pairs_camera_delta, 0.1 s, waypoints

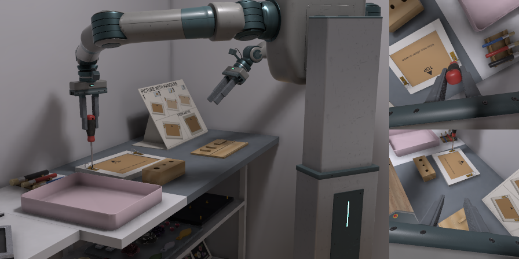R 79 -124 2157, -65 75 -13, -41 -19 89, 50. L -385 -14 1920, 0 98 21, -78 14 -62, 33. Base. Camera 580, 0 -98 -21

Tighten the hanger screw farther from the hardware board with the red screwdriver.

R: position x=-1 y=+0 z=+1 rotation rx=+0.2 ry=-0.2 rz=-0.2 | L: position x=+0 y=+0 z=+0 rotation rx=+0.0 ry=+0.2 rz=+0.0 grip=-32 | base forward=+0 left=+0 turn_left=+0.0
